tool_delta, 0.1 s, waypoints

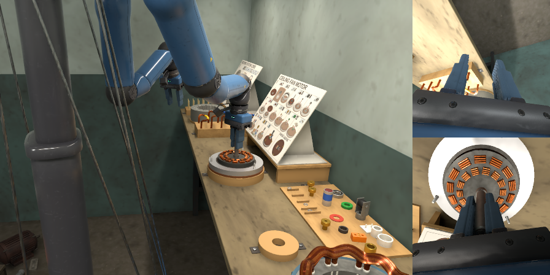R 122 404 1131, 0 100 0, -62 0 79, 16. L -127 302 1369, 10 97 24, -91 -1 41, 40. Base. Camera 515, 1 32 95, 100 -2 0

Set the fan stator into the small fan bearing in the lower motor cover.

R500500504501500501484 L500500498501500501500 B500500500
